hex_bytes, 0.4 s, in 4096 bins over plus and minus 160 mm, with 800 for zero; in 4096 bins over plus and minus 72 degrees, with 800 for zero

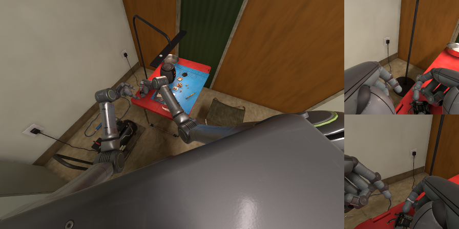R -230 650 580, -52 84 -16, -29 -1 96, 18, tips 21 31 129, 20 79 130, 8 54 74, -12 51 67, -26 50 61. L -260 616 557, 55 78 28, 46 0 -89, 59, tips 18 -1 148, 18 -104 149, 8 -52 88, -12 -48 79, -26 -46 71. Camera 654, 0 85 52, 100 0 0

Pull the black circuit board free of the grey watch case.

800800800800800800F948008008008008008008008008008008008008008008007FD80582A800800800A8A80175C8048008B0801800800800800800800800800800
